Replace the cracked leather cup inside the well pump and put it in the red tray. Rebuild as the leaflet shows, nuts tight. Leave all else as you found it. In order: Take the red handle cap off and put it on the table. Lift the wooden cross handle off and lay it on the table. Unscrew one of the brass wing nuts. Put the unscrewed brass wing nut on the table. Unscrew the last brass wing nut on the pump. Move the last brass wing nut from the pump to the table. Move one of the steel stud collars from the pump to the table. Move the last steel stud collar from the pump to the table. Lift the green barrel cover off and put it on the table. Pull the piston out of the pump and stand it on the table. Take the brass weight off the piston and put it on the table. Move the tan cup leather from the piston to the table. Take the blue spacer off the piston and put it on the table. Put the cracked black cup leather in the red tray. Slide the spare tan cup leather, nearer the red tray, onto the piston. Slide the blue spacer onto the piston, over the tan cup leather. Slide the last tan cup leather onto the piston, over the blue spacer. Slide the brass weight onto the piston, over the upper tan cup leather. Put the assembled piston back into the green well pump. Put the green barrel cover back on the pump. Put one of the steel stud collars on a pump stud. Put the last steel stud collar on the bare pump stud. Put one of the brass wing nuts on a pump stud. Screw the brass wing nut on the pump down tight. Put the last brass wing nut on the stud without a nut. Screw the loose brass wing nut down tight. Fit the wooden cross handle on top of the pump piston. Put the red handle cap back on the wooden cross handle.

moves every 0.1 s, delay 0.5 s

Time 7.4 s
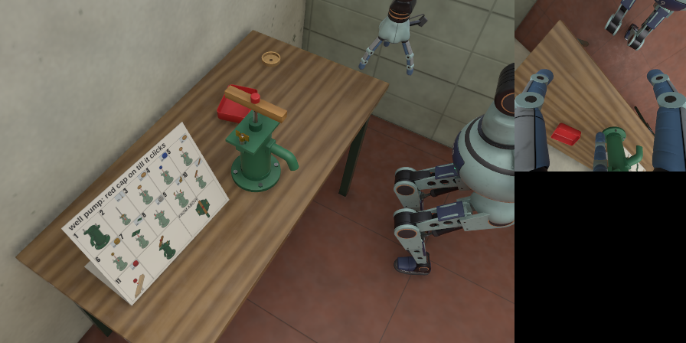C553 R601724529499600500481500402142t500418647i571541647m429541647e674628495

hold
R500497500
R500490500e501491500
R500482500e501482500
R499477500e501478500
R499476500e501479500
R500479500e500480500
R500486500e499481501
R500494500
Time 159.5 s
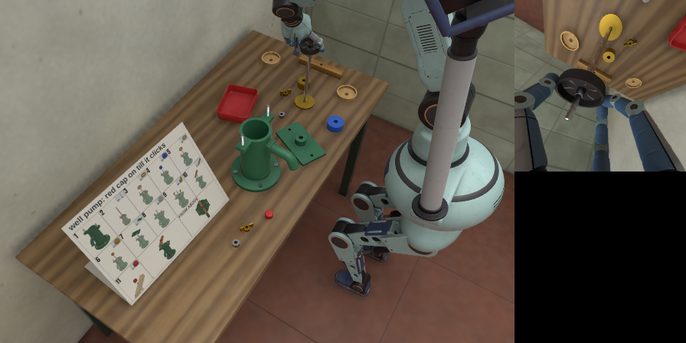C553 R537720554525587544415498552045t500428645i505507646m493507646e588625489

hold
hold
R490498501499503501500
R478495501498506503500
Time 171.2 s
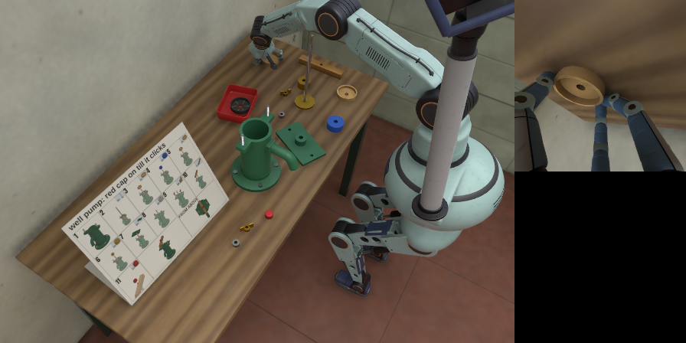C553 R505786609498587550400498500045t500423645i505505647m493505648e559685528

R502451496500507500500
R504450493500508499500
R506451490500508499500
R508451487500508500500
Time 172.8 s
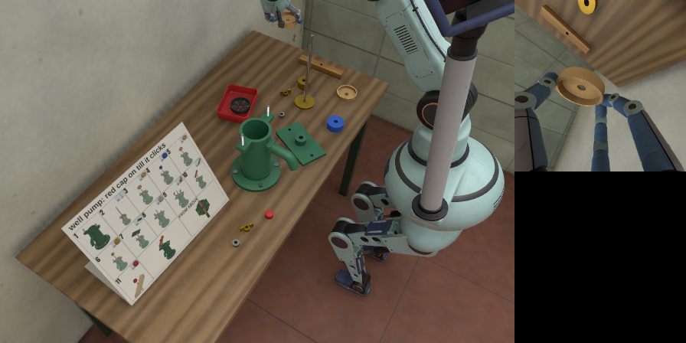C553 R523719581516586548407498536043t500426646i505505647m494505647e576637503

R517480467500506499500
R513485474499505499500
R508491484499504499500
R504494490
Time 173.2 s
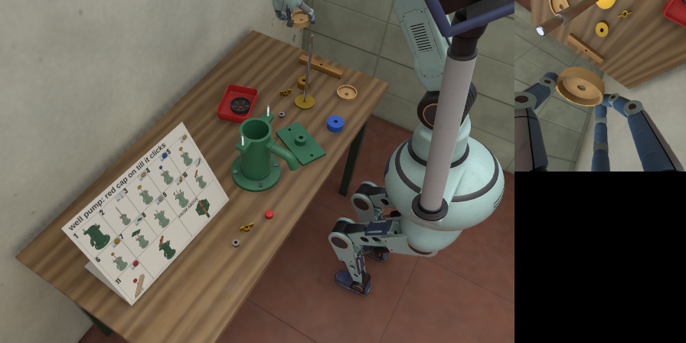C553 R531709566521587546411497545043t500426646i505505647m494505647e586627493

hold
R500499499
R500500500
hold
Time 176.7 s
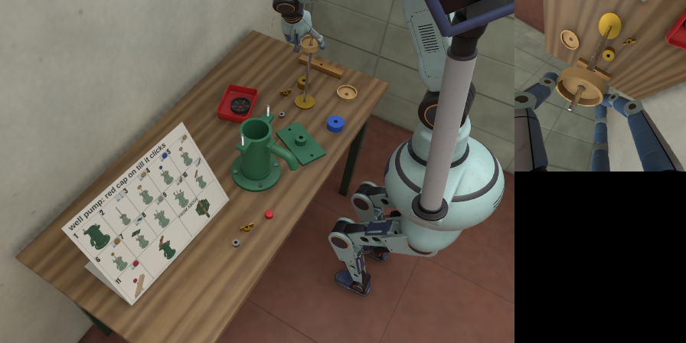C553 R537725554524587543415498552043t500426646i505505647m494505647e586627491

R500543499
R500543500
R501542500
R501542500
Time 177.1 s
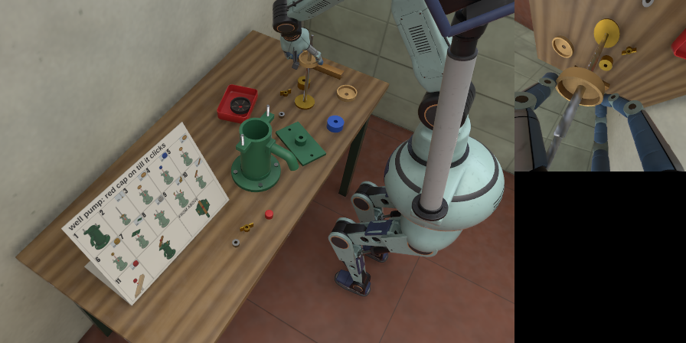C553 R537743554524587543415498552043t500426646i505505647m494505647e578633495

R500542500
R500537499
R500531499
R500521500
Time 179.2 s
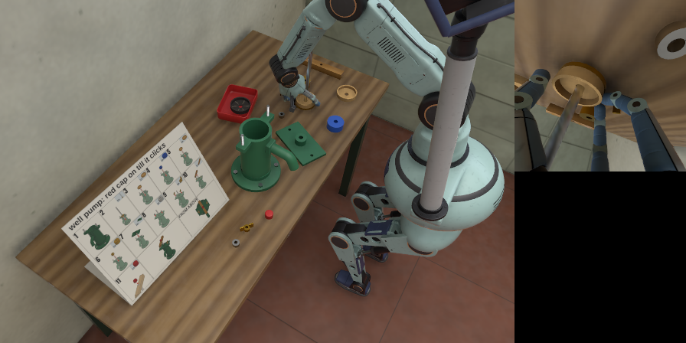C553 R537784554524587543415498552056t500416643i509504645m487507647e560655506

R495493495t500491496i500502501
R491487490t500492496i499498500
R491480484t500493496i498497499
R493476479i498498499
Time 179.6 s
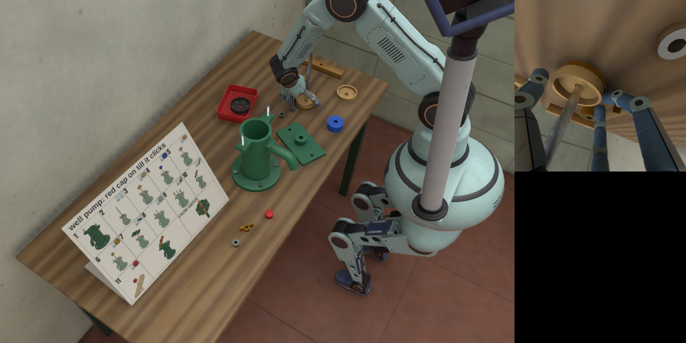C553 R537784554524587543415498552063t500412643i514506646m487507646e560655506

R505476473500500499500
R517479467
R527487467
R535496469499500499500
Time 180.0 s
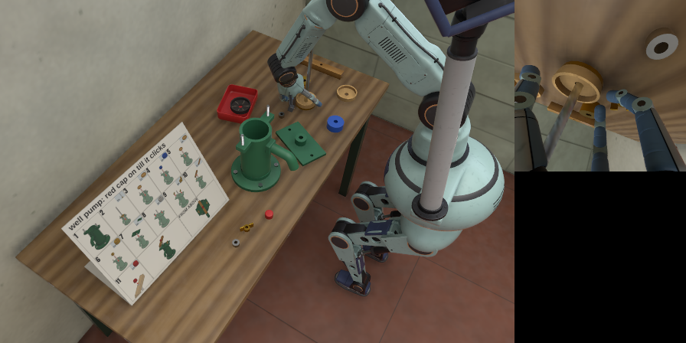C553 R534779549524587543415498552071t500402638i515509647m487507646e561651502

R538506474
R537513479
R531515485500501499500
R523514491
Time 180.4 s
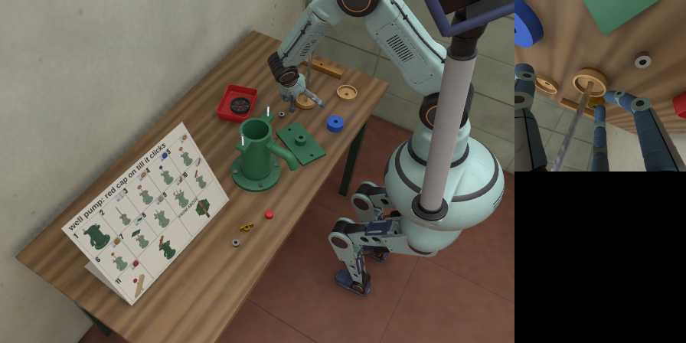C553 R538770538524587544415498552072t500399637i514508647m487507646e566641494

R515511495499500499500
R509507498
R504504499
hold
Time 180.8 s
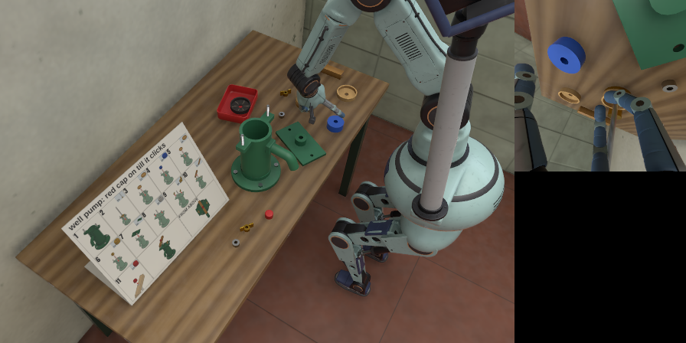C553 R556774527525587543415499552072t500399637i513508647m487507646e568639492

hold
hold
Rt500523510i492495499m508496499
hold
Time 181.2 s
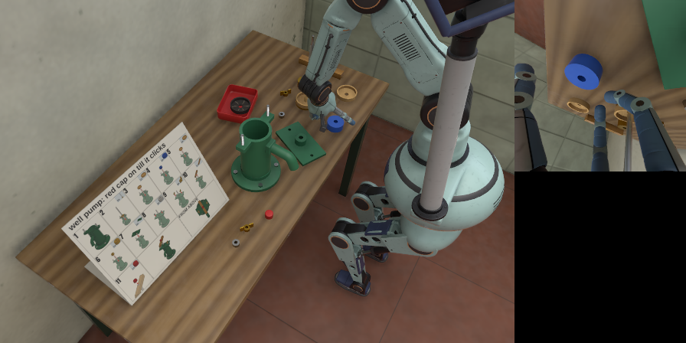C553 R560778525526587543415500552072t500399637i513508647m487507646e567640493

Rt500522507
Rt500512502i497498499
hold
hold
hold
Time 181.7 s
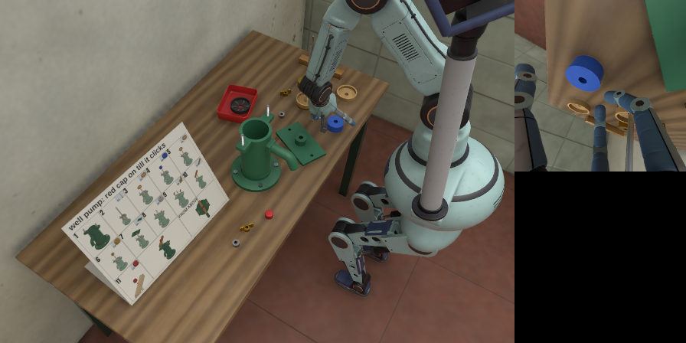C553 R560778525526587542415500552059t500411643i510506647m490506646e567640493

hold
hold
R502508500t500497500
R504515500
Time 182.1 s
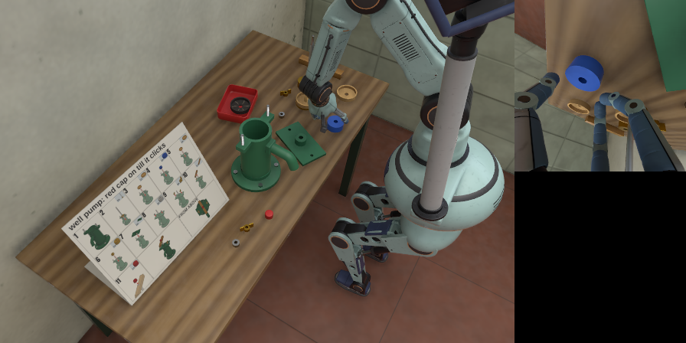C553 R560778525526587542415500552042t500428647i507503646m493504646e567640493

R504514499
R503510498
R502506498
hold
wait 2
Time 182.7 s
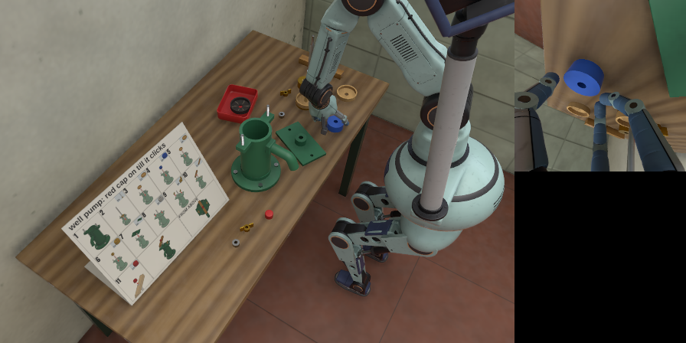C553 R561782525526587542415500552044t500426647i507503646m493504646e564644494

Rt500513502
hold
Rt500512501
Rt500511500
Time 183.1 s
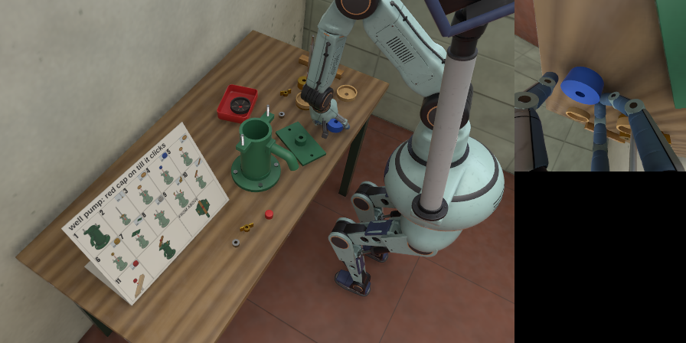C553 R562784525526587543415500552044t500425647i507503646m493504646e563645495

Rt500513500m502498499
Rt500515500i498498499m503495498
Rt500517499i496496497m505492496
Rt500518499i495494496m505489495
Rt500519499i495492495m505488494
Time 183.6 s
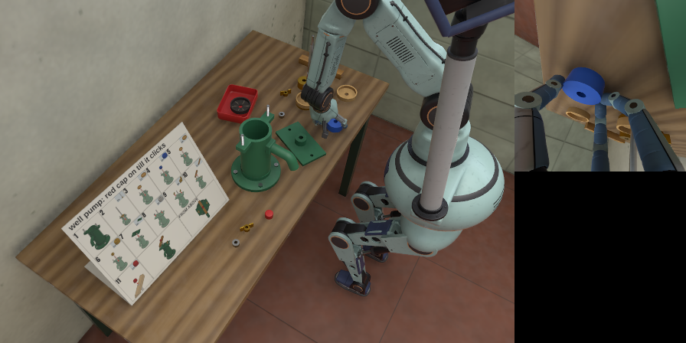C553 R562784525526587542415500552038t500436648i507504646m493505646e563645495

Ri494489494
Rt500519499i495488494m505490496
hold
R500498500
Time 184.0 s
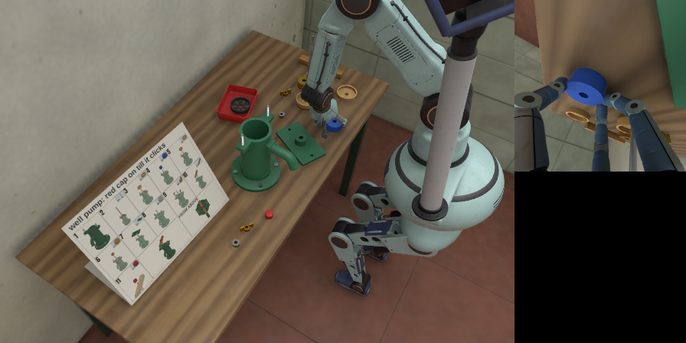C553 R562784525526587543415500552036t500442648i507506647m493507647e563645495

R500489500
R500476500
R499462500
R497451500
R495448499
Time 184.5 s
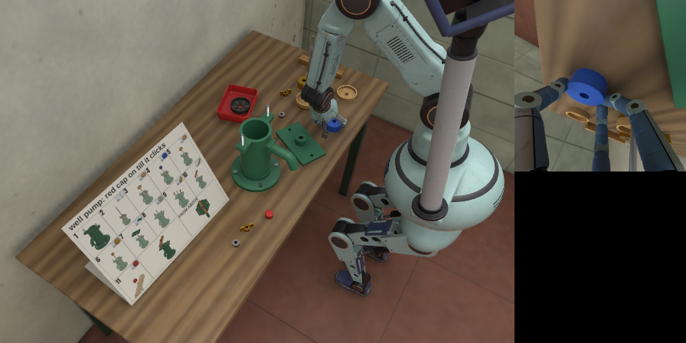C553 R562784525526587542415500552036t500442648i506506646m493508647e563645494

R493447500
R490446501
R487447502
R485449503
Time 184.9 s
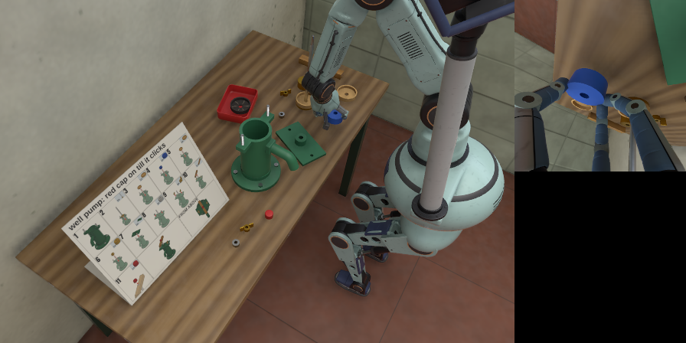C553 R561766525525587543414500552036t500442648i507506646m493508647e575633490

R482449506
R481451510
R480453515
R478455521
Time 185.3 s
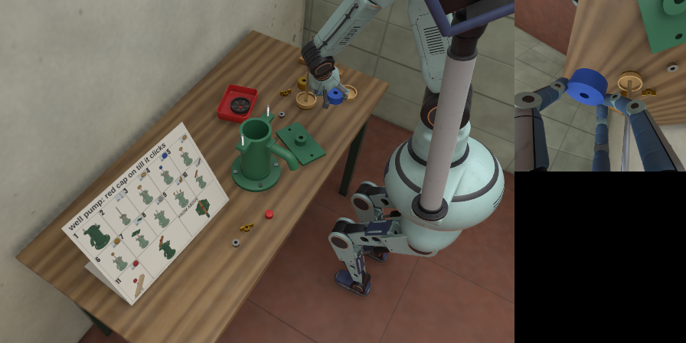C553 R557745525525587542415500552036t500442648i507506646m493508647e592622483

R479458526
R481462533
R483468536
R487475535
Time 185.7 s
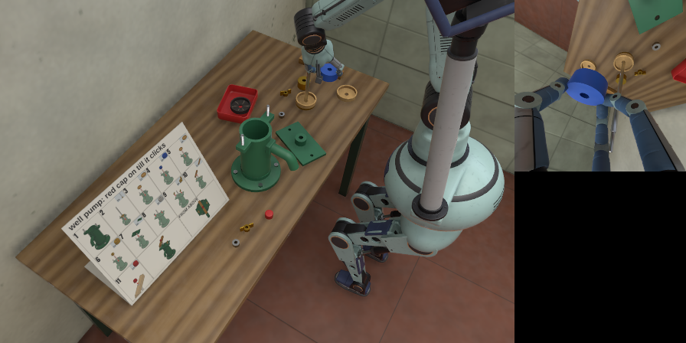C553 R549723529525587542415500552036t500442648i507506646m493508647e600619480

R492483530
R496490521
R498494513
R499497506
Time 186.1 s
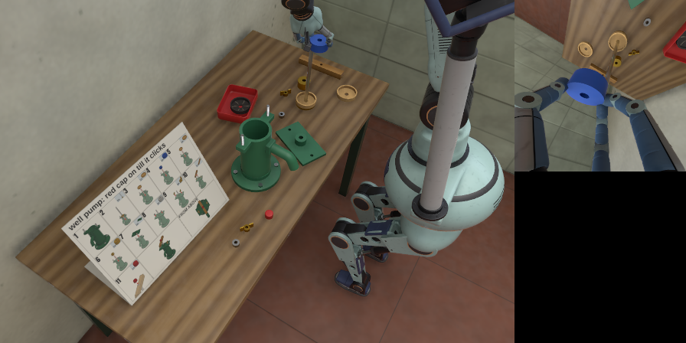C553 R541706542526587542415500552036t500442648i507506646m493508647e598620482

hold
hold
hold
hold
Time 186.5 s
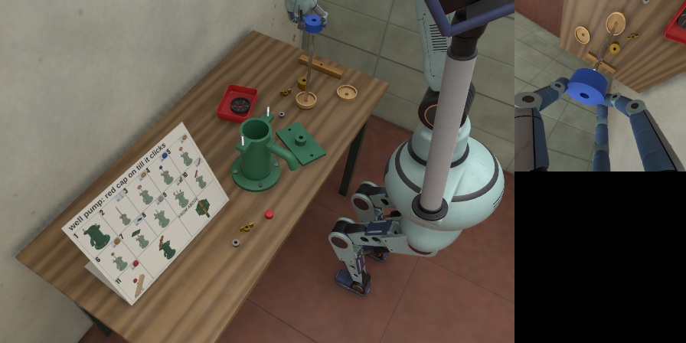C553 R539701553526587542415500552036t500442648i507506646m493508647e595621485

R502510498501500499500
R503520497502500499500
R502526498
R501528499
R500526500
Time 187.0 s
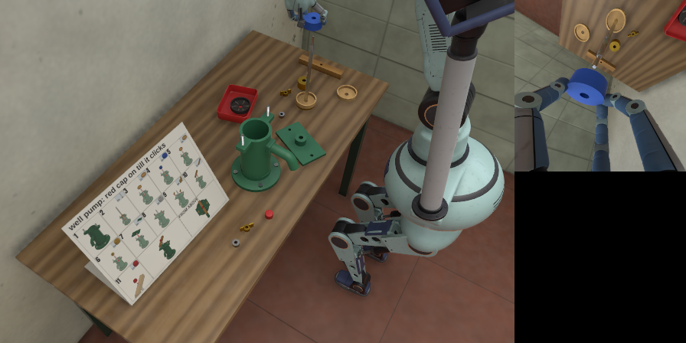C553 R539701553526587543415500552036t500442648i507506646m493508647e595621485

R500521500
R500511500
hold
hold
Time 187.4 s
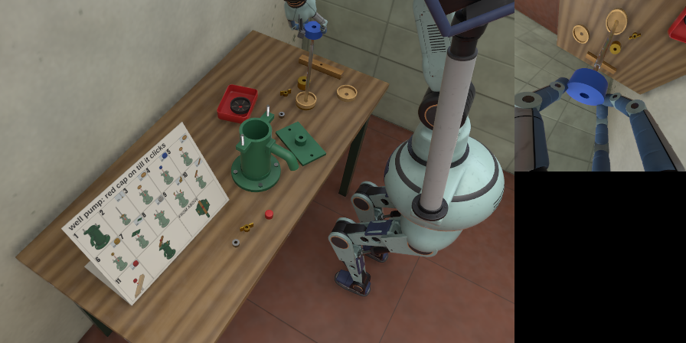C553 R540713552527586544415500552036t500442648i507506646m493508647e592623486

hold
hold
R501500499
R501501499
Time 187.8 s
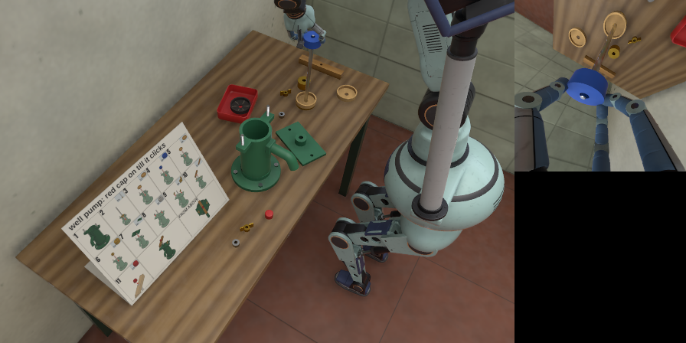C553 R539717552526586544415500552036t500442648i507506646m493508647e590624487

R500503500
R500505500
R500505500
R500503500
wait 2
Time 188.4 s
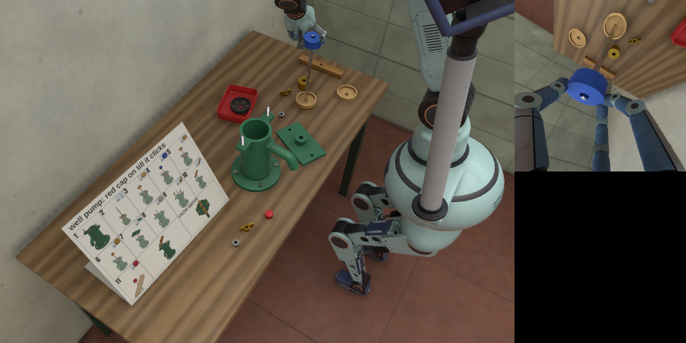C553 R540717552526586544415500552036t500442648i507506646m493508647e590624487

hold
R500510500
R500522500
R500532500
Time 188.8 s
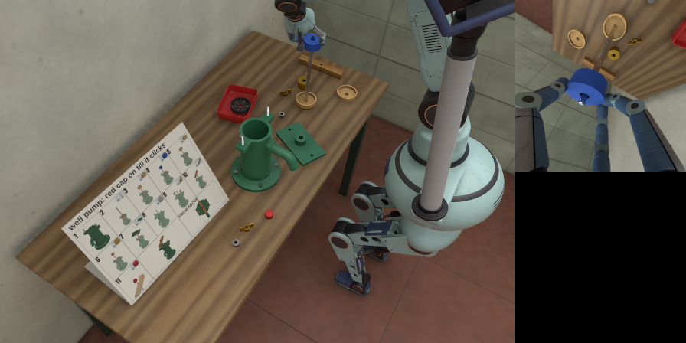C553 R540719552526586544415500552036t500442648i507506646m493508647e590624488

R500539500
R500542499
R500542499
R500541500
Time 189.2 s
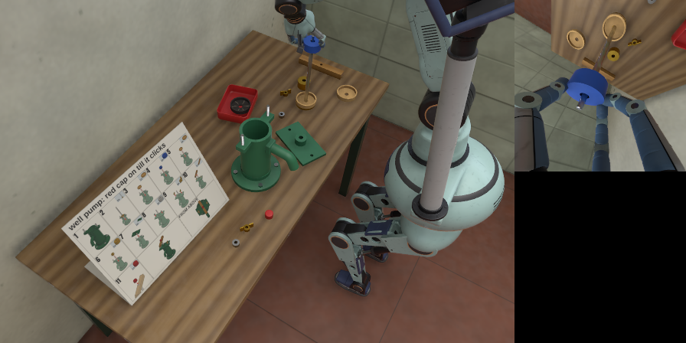C553 R540724552526586544415500552036t500442648i507506646m493508647e588625489

R500541500
R500541499
R501541499
R501542500
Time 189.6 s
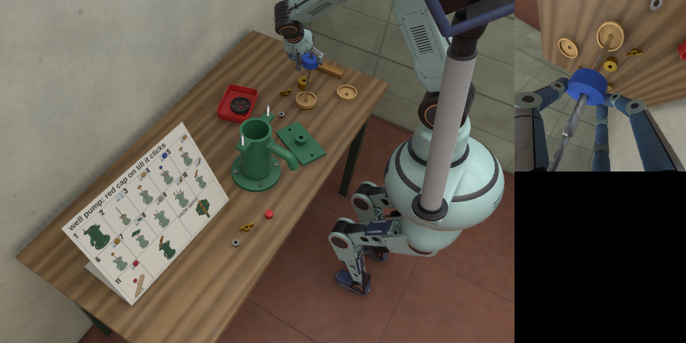C553 R540742552527586544415500552036t500442648i507506646m493508647e580631493

R501541500
R500536500
R500530500
R501521500
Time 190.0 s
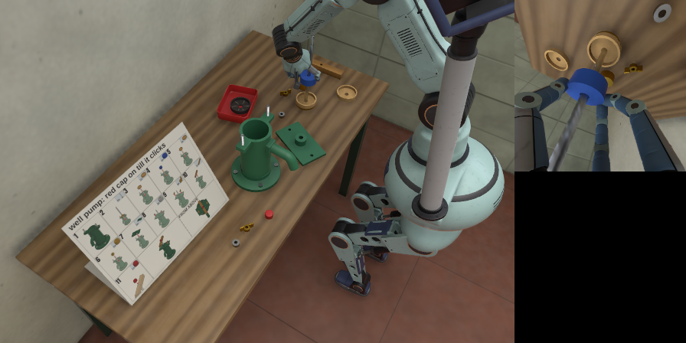C553 R540760552527586544415500552036t500442648i507506646m493508647e571639499

R500512499
R500505499
hold
hold
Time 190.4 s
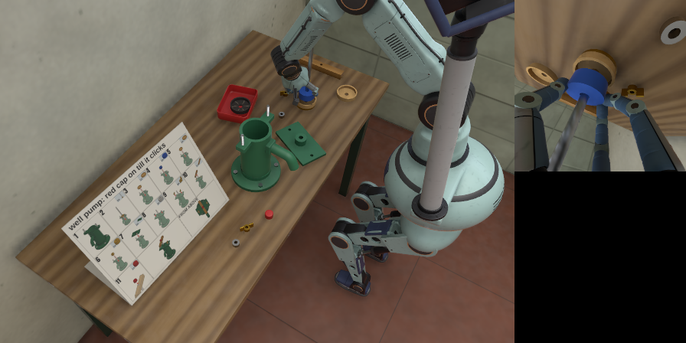C553 R540777552527586544415500552036t500442648i507506646m493508647e563649503

Rt500495501i503502500m496503500
Ri504502500
Rt500495500i505502500m495502500
Rt500494500i505501500m496501500
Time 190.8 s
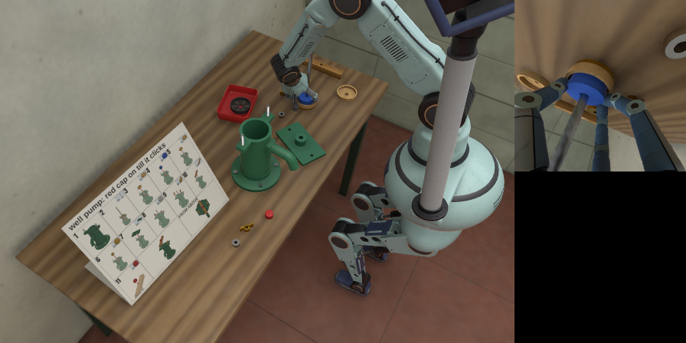C553 R540780552526586544415499552036t500442647i507506646m493508647e561651504

R500501500t500495500i504501501m499500500
Rt500496500i503500502m501500500
Rt500496500i498497501m502499500
Rt500496500i497496500
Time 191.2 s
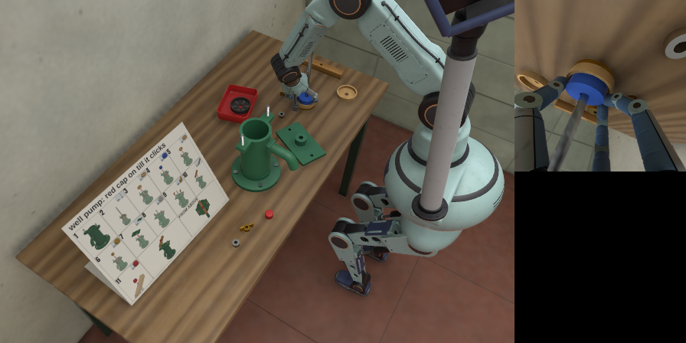C553 R540780552526586544415500552043t500438648i508508645m489510647e561651504

Rt500496500i497496500
Rt500496499i497496500
Rt500495499i499497500
Ri501498500
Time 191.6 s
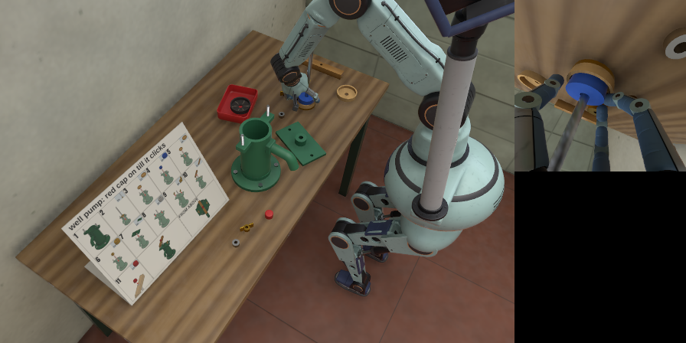C553 R540780552526586544415500552047t500432648i509507645m489510647e561651504

Rt500497500i503500500
Rt500497500i505501500
Rt500497500i505502500
Rt500496499i505503500
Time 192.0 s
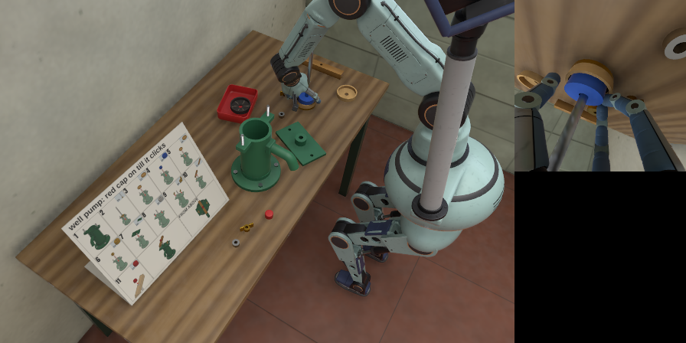C553 R539780552526586544415500552048t500426648i506506646m490510647e561652504

R500500500t500495499i505504502
Rt500495499i505504503
R499499499t500491497i504504504
R494493495t500491496i501503504
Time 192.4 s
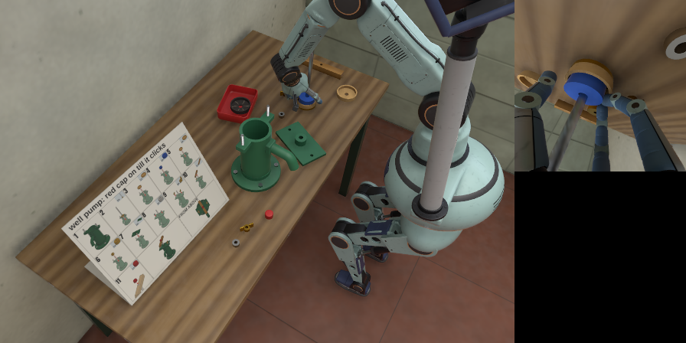C553 R540780552527586544415500552052t500422647i508506645m490510647e561652504

R490485489t500492496i499502503
R491478482500498500500t500497498i498499500m499500500
R496473476500496500500t500500501i499497498m498499500
R510471472500495500500t500502501i500497498
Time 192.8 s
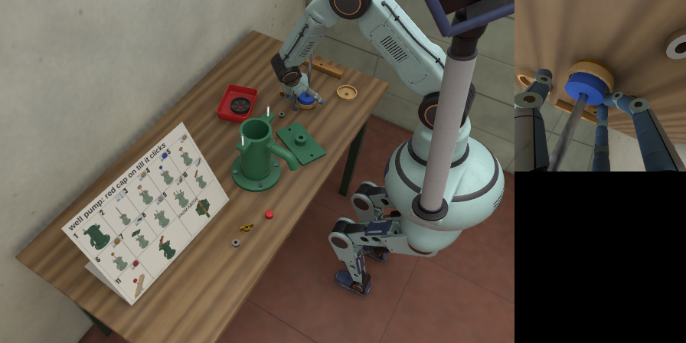C553 R539780551527586544415500552060t500412645i510509647m490510647e561651504

R526473473499494500500t500503501m498499500
R539477482499493500500t500503501i501499500
R546482494500493500500t500501500i501499500m499499500
R546490510500493500500t500499500
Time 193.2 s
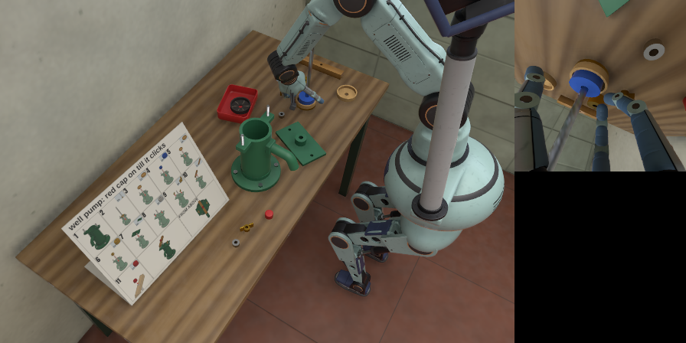C553 R536771544525586545413499549063t500408642i509509648m489509647e564645497

R543498523499494500500
R538507533499494500500
R531515538500493500500
R523524538500493500500
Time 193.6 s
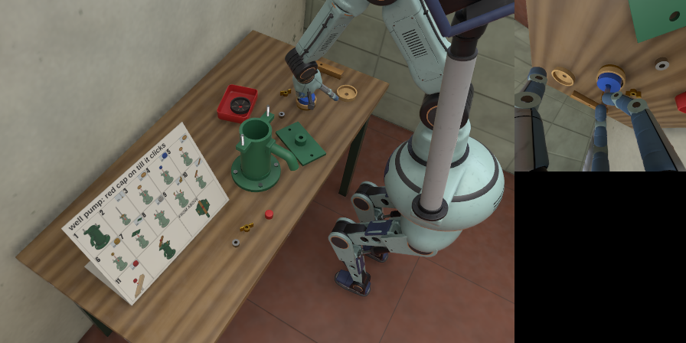C553 R552761536519586547408499540061t500411644i510506647m487508647e578631491

R517531534500493500500
R511532525500494500500
R505529515500496501500
R501521507501497501500
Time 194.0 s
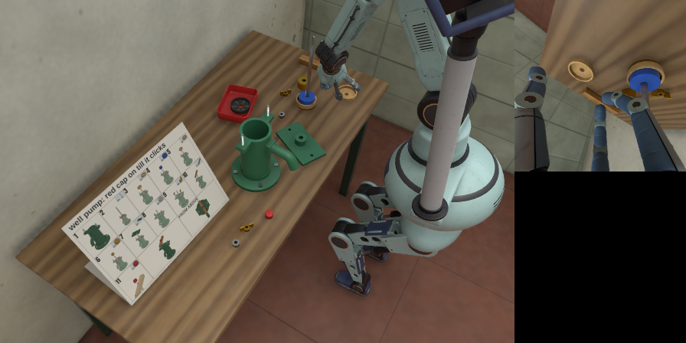C553 R568763550514587548405499530062t500409644i510506647m487508647e585629497

R500513502
R500506500
hold
hold
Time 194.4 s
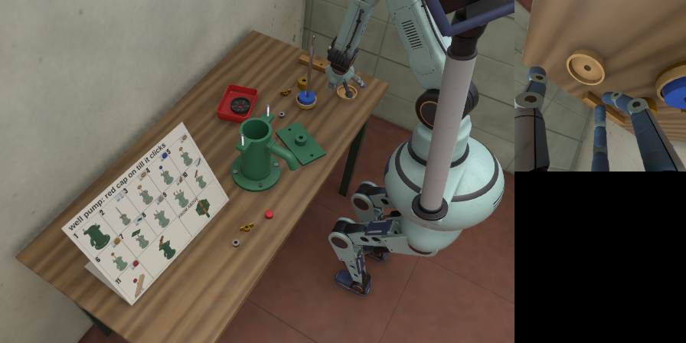C553 R574776561509587548402499522062t500409644i510506647m487508647e581638511

hold
hold
R499508502t500497499
R499516503
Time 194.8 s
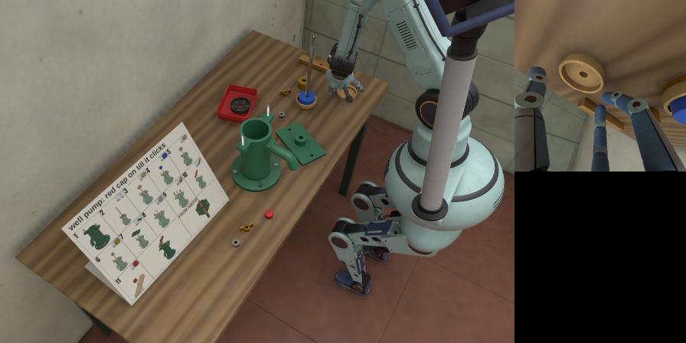C553 R574780561508587549402498520062t500409644i510506647m487508647e579641513

R501517502t500499499
R503512500t500498499
R502506500t500499500
Rt500501500
Rt500499499i502500501
Ri504500501
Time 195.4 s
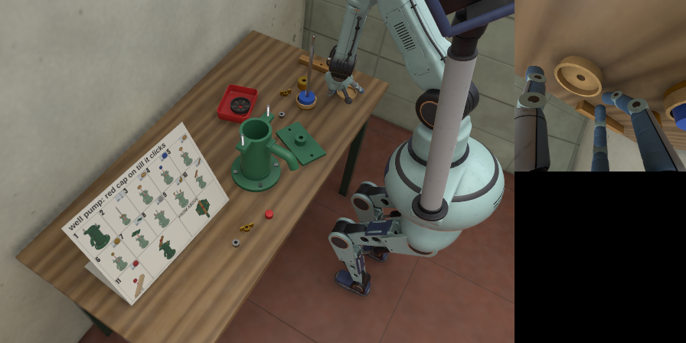C553 R573784562509587549402498520064t500407642i510506647m487508647e577646517

Rt500512504i497498501m505497500
Rt500518506
Rt500515504i497498500m505497499
Rt500510501i500499500m505497500
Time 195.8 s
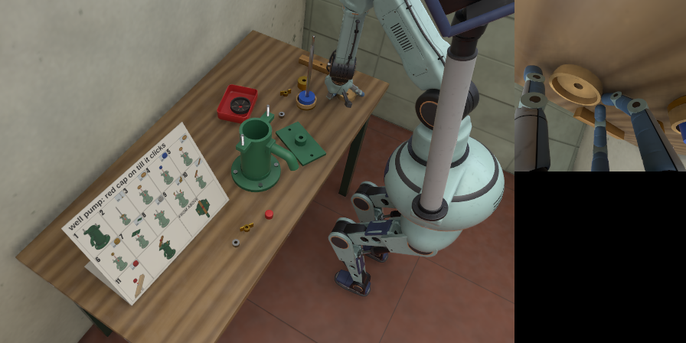C553 R574787562508587549402498520063t500407643i509506646m487508647e576647518

Rt500513501i496495497m505497497
Rt500516502i491492494m509494494
Rt500519503i486489490m513491490
R500498500i486489490m513490491
